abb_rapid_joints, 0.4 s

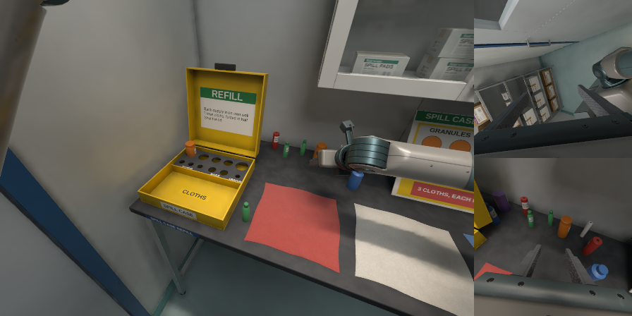R joints 90 61 -93 126 -139 74 79, 671 -331 88, 74 -8 -67, -11 -99 0, 62. L joints 128 -5 5 90 10 100 74, 49 290 666, -63 24 -73, 63 -39 -67, 128. Torso joints 568. Base. Head -2 36. Camera 142 -5 509, 81 -3 -59, -4 -100 0
T_ROB_R: MoveAbsJ [89.5,61.2,-92.8,125.9,-138.8,74.4,79.1], vmax, fine, tool0;
T_ROB_R: g_MoveTo 62.0;
T_ROB_L: MoveAbsJ [128.0,-5.1,4.8,90.2,10.1,100.1,73.8], vmax, fine, tool0;
T_ROB_L: g_MoveTo 128.0;
Set_torso [567.9];
Set_base [0.0,0.0,0.0];
Set_head [-2.1,36.0];

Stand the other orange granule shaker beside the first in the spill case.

T_ROB_R: MoveAbsJ [88.6,58.4,-94.0,109.6,-137.9,64.5,72.6], vmax, fine, tool0;
T_ROB_L: MoveAbsJ [128.1,-5.1,4.8,90.0,10.1,100.2,73.8], vmax, fine, tool0;
Set_torso [567.0];
Set_base [-0.1,0.1,0.0];
